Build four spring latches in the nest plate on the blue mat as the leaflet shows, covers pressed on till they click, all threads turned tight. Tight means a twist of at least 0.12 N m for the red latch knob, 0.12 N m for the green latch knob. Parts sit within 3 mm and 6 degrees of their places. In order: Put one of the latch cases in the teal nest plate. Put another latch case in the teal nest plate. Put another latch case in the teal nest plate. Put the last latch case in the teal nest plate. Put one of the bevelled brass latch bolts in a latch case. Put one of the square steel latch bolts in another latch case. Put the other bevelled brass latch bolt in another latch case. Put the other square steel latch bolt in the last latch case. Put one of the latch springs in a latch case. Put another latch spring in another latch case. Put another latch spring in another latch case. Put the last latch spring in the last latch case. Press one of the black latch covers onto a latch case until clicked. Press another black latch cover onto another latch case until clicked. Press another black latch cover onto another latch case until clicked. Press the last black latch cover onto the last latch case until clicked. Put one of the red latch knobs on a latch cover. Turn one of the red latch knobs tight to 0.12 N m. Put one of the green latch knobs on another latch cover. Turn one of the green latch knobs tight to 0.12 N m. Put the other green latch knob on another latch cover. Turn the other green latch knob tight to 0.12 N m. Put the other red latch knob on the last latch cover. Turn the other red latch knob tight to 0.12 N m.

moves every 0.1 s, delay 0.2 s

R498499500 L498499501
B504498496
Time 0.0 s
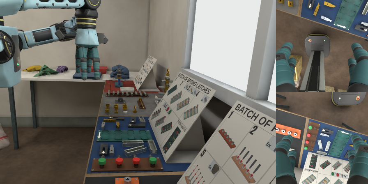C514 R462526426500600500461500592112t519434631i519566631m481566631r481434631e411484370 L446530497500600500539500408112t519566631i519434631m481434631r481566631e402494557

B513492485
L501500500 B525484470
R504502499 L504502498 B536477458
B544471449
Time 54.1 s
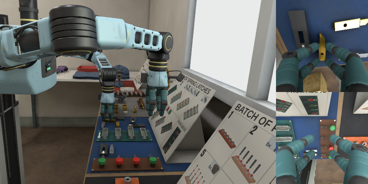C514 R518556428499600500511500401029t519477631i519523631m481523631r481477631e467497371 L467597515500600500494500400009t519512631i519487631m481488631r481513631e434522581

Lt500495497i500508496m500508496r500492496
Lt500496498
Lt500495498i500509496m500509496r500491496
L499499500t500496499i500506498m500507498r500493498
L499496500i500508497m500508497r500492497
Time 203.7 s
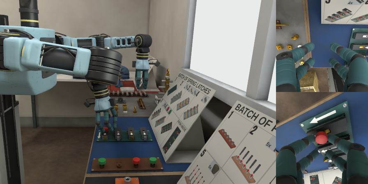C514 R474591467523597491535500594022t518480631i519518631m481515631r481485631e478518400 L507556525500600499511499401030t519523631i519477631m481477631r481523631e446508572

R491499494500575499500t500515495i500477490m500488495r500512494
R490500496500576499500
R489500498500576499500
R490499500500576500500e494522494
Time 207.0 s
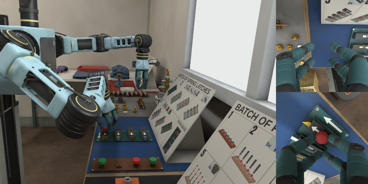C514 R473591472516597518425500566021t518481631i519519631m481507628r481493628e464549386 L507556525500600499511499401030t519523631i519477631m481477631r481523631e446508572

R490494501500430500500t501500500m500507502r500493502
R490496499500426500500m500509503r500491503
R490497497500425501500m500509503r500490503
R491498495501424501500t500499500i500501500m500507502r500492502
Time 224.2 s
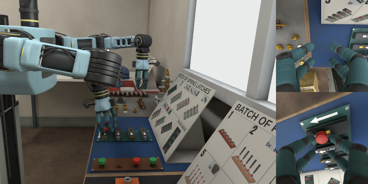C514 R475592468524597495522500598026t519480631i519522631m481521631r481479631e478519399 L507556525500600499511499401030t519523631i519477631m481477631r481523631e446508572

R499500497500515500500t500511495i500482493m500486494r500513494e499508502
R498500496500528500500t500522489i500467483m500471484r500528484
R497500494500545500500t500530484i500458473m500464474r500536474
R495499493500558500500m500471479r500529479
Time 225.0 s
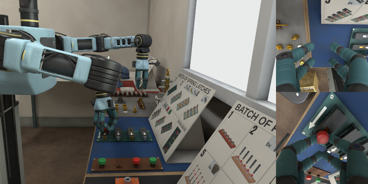C514 R473592465516597482575500566017t519485630i519518631m481505627r481495627e478525401 L507556525500600499511499401030t519523631i519477631m481477631r481523631e446508572

R490500499500572500500
R491500501500572500500
R491500502500572500500
R492499504500571500500e492519487
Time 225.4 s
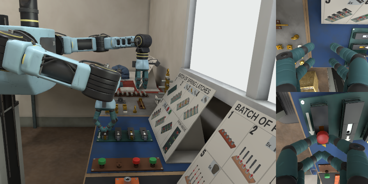C514 R470592465500597476600500502017t518485630i519518631m481505627r481495627e476530402 L507556525500600499511499401030t519523631i519477631m481477631r481523631e446508572

R494500505500571500500
R495500506499572500500
R496500507499572500500
R498500507500572500500
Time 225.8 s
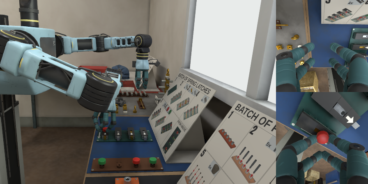C514 R467592466482597483570500429017t518485630i519518631m481505627r481495627e474536398 L507556525500600499511499401030t519523631i519477631m481477631r481523631e446508572

R500500508500572500500
R502500507500572500500
R503500507500572500500
R505500506500572500500
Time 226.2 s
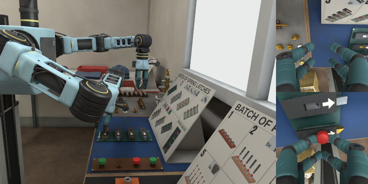C514 R466592469476597503486500401017t518485630i519518631m481505627r481495627e471541392 L507556525500600499511499401030t519523631i519477631m481477631r481523631e446508572

R506500505500571500500
R507500503500570500500
R506499501501563500500
R505499500501554499500
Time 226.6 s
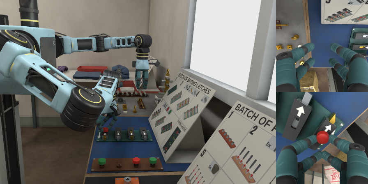C514 R468592472484597518425499434017t518485630i519518631m481505627r481495627e467545386 L507556525500600499511499401030t519523631i519477631m481477631r481523631e446508572

R504499499500545499500
R504499499500538500500
R503500499500531500500
R502500498500527500500
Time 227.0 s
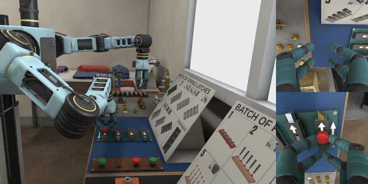C514 R471592473501597524400500503017t518485630i519518631m481505627r481495627e464548384 L507556525500600499511499401030t519523631i519477631m481477631r481523631e446508572

R501500498500523499500
R501499498500521499500
R501499499500520500500
R501500499500518500500
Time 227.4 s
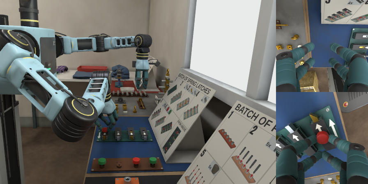C514 R472592473508597523406500535017t518485630i519518631m481505627r481495627e462551385 L507556525500600499511499401030t519523631i519477631m481477631r481523631e446508572

R501500499500515500500
R500500499500511500500
R500500499500508500500
R500499499500507500500
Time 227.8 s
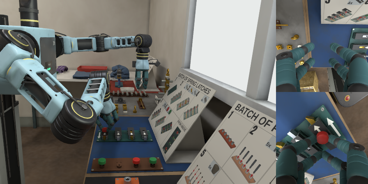C514 R473592472513597521415500553017t518485630i519518631m481505627r481495627e461552386 L507556525500600499511499401030t519523631i519477631m481477631r481523631e446508572

R499500500500498500500
Ri499459473
hold
Ri499459473
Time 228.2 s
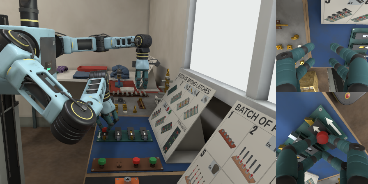C514 R473592472514597520419500558017t517485630i519518631m481505627r481495627e461553386 L507556525500600499511499401030t519523631i519477631m481477631r481523631e446508572

Ri499459473
R499499499500502500500i499459473
R500499499500504500500i498459473
R500499499500505500500i498459473
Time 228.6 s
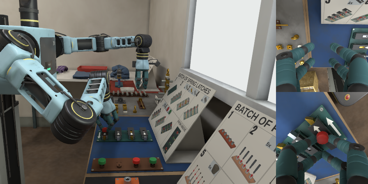C514 R473592472513597520416500555017t517485630i519518631m481505627r481495627e461553386 L507556525500600499511499401030t519523631i519477631m481477631r481523631e446508572

Ri498459473
Rt502527486i498459473
Ri498459473
Ri498459473
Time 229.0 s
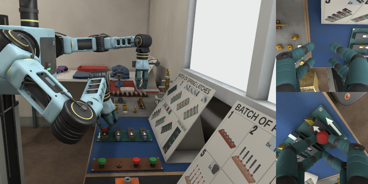C514 R473592472513597520418499558017t517485630i519518631m481505627r481495627e461553386 L507556525500600499511499401030t519523631i519477631m481477631r481523631e446508572

Ri498459473
Ri498459473
Ri498459473
Ri498459473
Ri498459473
Ri498459473
Ri497459473
Ri497459473
Ri497459473
Ri497459473
Rt501521491i498467482m500478486r500522486
Rt500507498i499488496m500492496r500508496
Rt500499500i500501500m500501500r500499500
Rt500497500i500503500m500503500r500497500
Rt501495500i500505500m500505500r500495500
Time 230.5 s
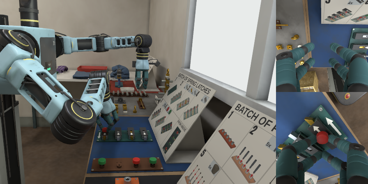C514 R473592472513597520418499558018t517484631i519518631m481505627r481495627e461553386 L507556525500600499511499401030t519523631i519477631m481477631r481523631e446508572

R499500499t501494500i500506500m500511502r500489502
Rm500512503r500488503
Rt501498500i500501500m500511503r500489503
Ri500499500m500508502r500492502
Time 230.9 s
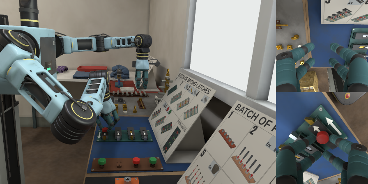C514 R473592472514597520419500559025t518480631i519522631m481509627r481491627e461553386 L507556525500600499511499401030t519523631i519477631m481477631r481523631e446508572

R499499499i500498500
hold
hold
R499498499m500501500
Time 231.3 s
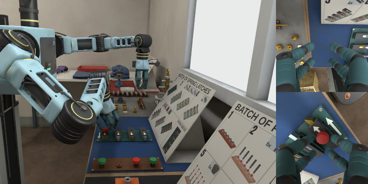C514 R473592472514597520419500559031t519477631i519524631m481522631r481478631e461553386 L507556525500600499511499401030t519523631i519477631m481477631r481523631e446508572

R499494499
R499489497500499499500r500499500
R500485489500491499500
R500483479500481500500
R500485465500467500500
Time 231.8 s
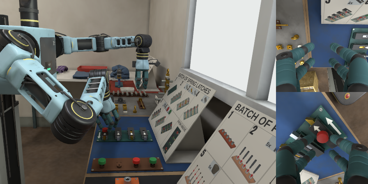C514 R473590472514597520419500558030t519477631i519523631m481523631r481478631e461552386 L507556525500600499511499401030t519523631i519477631m481477631r481523631e446508572

R500488454500455500500
R501490445500445500500
R501491439500438500500
R500493436500434500500
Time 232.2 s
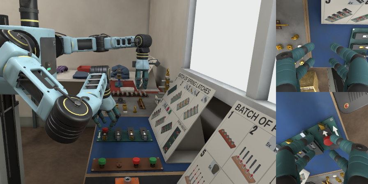C514 R473585462508597523405500531030t519477631i519523631m481523631r481477631e460547375 L507556525500600499511499401030t519523631i519477631m481477631r481523631e446508572

R500496435500433500500
R500500434500432501500
R500504435500432501500
R500506439500432501500
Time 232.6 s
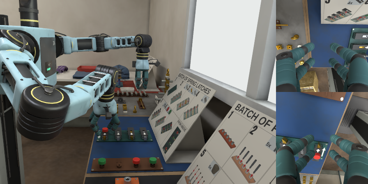C514 R473583442492597522408501461030t519477631i519523631m481523631r481477631e453536358 L507556525500600499511499401030t519523631i519477631m481477631r481523631e446508572

R500507445500432501500
R499507453499435501500
R499507461499440500500
R499507471499450500500
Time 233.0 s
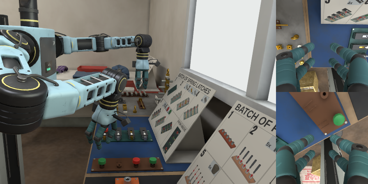C514 R472585422478597510460501408030t519477631i519523631m481523631r481477631e446530350 L507556525500600499511499401030t519523631i519477631m481477631r481523631e446508572

R499506481499461500500
R499504489499476500500
hold
hold
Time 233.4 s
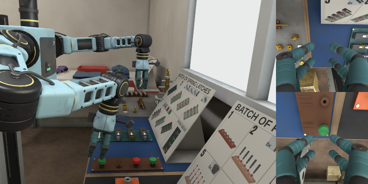C514 R472587411476597496519501402030t519477631i519523631m481523631r481477631e444528349 L507556525500600499511499401030t519523631i519477631m481477631r481523631e446508572

hold
hold
hold
hold
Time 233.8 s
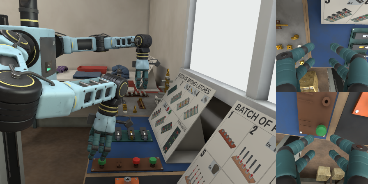C514 R472588410477597493529500404030t519477631i519523631m481523631r481477631e444529349 L507556525500600500511499401030t519523631i519477631m481477631r481523631e446508572

hold
R499500501
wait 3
R499503501500499501500
R500506501
R500511501
R500514501500499500500
R499514501
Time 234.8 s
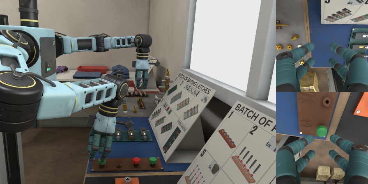C514 R472589410476597493530500405030t519477631i519523631m481523631r481477631e445529349 L507556525500600500511499401030t519523631i519477631m481477631r481523631e446508572

R499511500
hold
R499503500
hold
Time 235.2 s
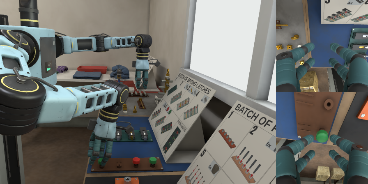C514 R472593410476597493530500405030t519477631i519523631m481523631r481477631e445531350 L507556525500600500511499401030t519523631i519477631m481477631r481523631e446508572

hold
hold
Rt500504500i500495500m500496500r500504500
hold
Rt500504500i500495500m500496500r500504500
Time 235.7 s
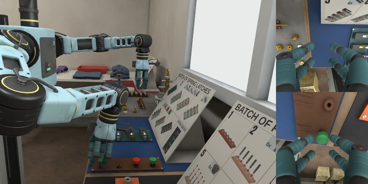C514 R472594410476597493531500405030t519477631i519523631m481523631r481477631e445531350 L507556525500600500511499401030t519523631i519477631m481477631r481523631e446508572

Rt500504500i500495500m500496500r500504500
Rt500504500i500499500m500496500r500504500
Rt500501500i500496499m500498500r500502500
Rt500505498i500489496m500492497r500508497
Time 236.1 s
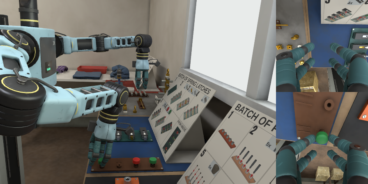C514 R472594410476597493531500405022t519481631i519519631m481519631r481481631e445531350 L507556525500600500511499401030t519523631i519477631m481477631r481523631e446508572

Rt500510496i500481492m500485494r500514494
R499499500t500512495i500480492m500484493r500516493
R499494500t500513495i500479491m500487494r500513494
R500488502500499500500i500480492m500493497r500508497
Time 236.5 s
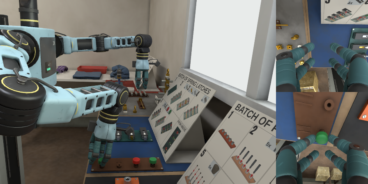C514 R472594410476597493531500405020t519482631i519518631m481514630r481486630e445531350 L507556525500600500511499401030t519523631i519477631m481477631r481523631e446508572

R502484509500492500500
R505482518500482500500
R509484531500468500500
R512486541500457500500e541508539
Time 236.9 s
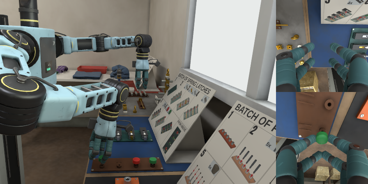C514 R473591411476597492533500405018t519483630i519517631m481506627r481494627e446531350 L507556525500600500511500401030t519523631i519477631m481477631r481523631e446508572

R515488551500447500500e550495548
R517489556500441499500e552481554
R518491558500437499500e548476558
R518494558500436499500e539480559
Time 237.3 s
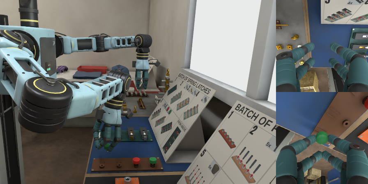C514 R477587423481597483569501428018t519483630i519517631m481506627r481494627e458533361 L507556525500600500511500401030t519523631i519477631m481477631r481523631e447508572

R517499558500436499500
R517503558501435499500
R516506555501435499500
R515507550501436499500
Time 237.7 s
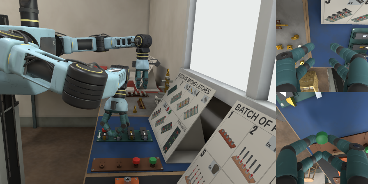C514 R483585441497597475600501491018t519483630i519517631m481506627r481494627e472526380 L507556525500600500511500401030t519523631i519477631m481477631r481523631e446508572

R512506542501439499500
R510505535501443499500
R508503526501452500500
R505502518501463500500
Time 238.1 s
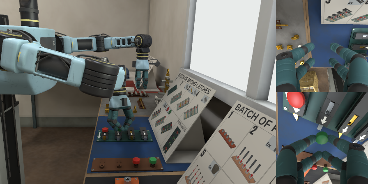C514 R489587458515597479581501559018t519483630i519517631m481506627r481494627e477524394 L507556525500600499511499401030t519523631i519477631m481477631r481523631e446508572

R503501511501477500500
R501501505501488500500
hold
hold
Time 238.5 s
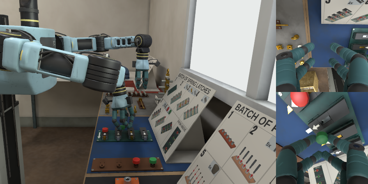C514 R492588466522597488546500589018t519483630i519517631m481506627r481494627e478522397 L507556525500600499511499401030t519523631i519477631m481477631r481523631e446508572

hold
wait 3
R499499498
hold
hold
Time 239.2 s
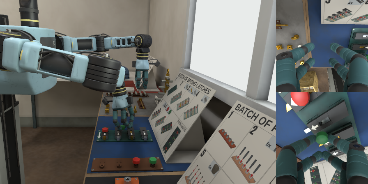C514 R492588467523597490542500591018t519483630i519517631m481506627r481494627e477522397 L507556525500600499511499401030t519523631i519477631m481477631r481523631e446508572

hold
R494500501
R489501503
R487502505
R488503505
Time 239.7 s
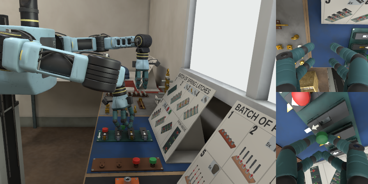C514 R492588466523597490542500591018t519483630i519517631m481506627r481494627e477522397 L507556525500600499511499401030t519523631i519477631m481477631r481523631e446508572

R491503503
R495504501
R497504500
R498504499
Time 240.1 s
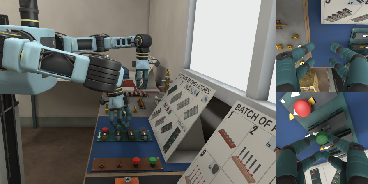C514 R488589468523597490542500591018t519483630i519517631m481506627r481494627e478523398 L507556525500600499511499401030t519523631i519477631m481477631r481523631e446508572

R499503499
R499503499
hold
hold
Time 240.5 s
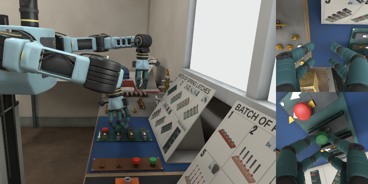C514 R488590468523597490542500591018t519483630i519517631m481506627r481494627e477524399 L507556525500600499511499401030t519523631i519477631m481477631r481523631e446508572

hold
hold
R498500498500513500500t500514495i500477491m500491496r500509496
R497500496500529500500i500476490m500490495r500509495
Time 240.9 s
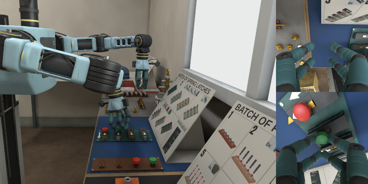C514 R488591468523597490542500591018t519483630i519517631m481506627r481494627e477524399 L507556525500600499511499401030t519523631i519477631m481477631r481523631e446508572

R495500495500548500500
R494500494500562500500e497517511
R492500495500570500500
R491500496500573500500
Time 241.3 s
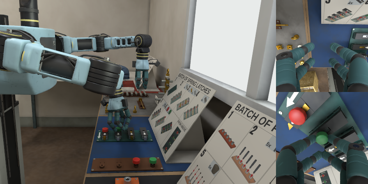C514 R487591467519597484564500577018t519483630i519517631m481506627r481494627e477525400 L507556525500600499511499401030t519523631i519477631m481477631r481523631e446508572

R490500498500575500500e497510505
R489500500500575500500e498506502
R490500501500576500500
R491500503500576500500
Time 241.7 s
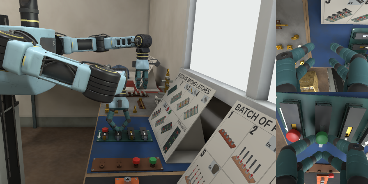C514 R485591466504597476598500517018t519483630i519517631m481506627r481494627e476531403 L507556525500600499511499401030t519523631i519477631m481477631r481523631e446508572

R492500505500576500500
R493500506500575500500
R495500507500575500500
R497500508500575501500
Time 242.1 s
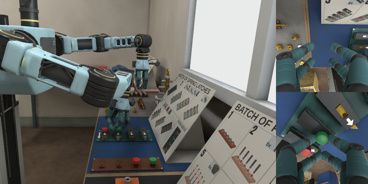C514 R481591467483597483570500429018t519483630i519517631m481506627r481494627e475534401 L507556525500600499511499401030t519523631i519477631m481477631r481523631e446508572

R499500508500576501500
R501500508500576501500
R503500508500576501500
R504500507500576500500
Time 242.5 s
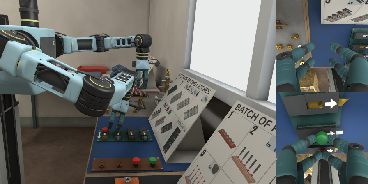C514 R480591471476597502493500400018t519483630i519517631m481506627r481494627e473538395 L507556525500600499511499401030t519523631i519477631m481477631r481523631e446508572

R506500505501576500500e488515483
R507500504501575500500
R508500502501575501500
R509500500501576501500
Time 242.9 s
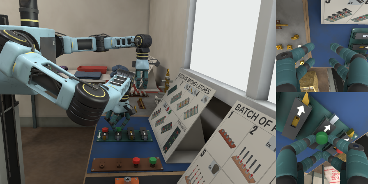C514 R481591473484597518427500432018t519483630i519517631m481506627r481494627e469542389 L507556525500600499511499401030t519523631i519477631m481477631r481523631e446508572

R509500499501576500500
R508500497501574500500
R506500496501566500500
R505500495500554500500
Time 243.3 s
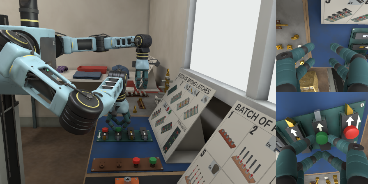C514 R485591474505597524402500521018t519483630i519517631m481506627r481494627e466547387 L507556525500600499511499401030t519523631i519477631m481477631r481523631e446508572

R503500496500536500500
hold
hold
R499500499
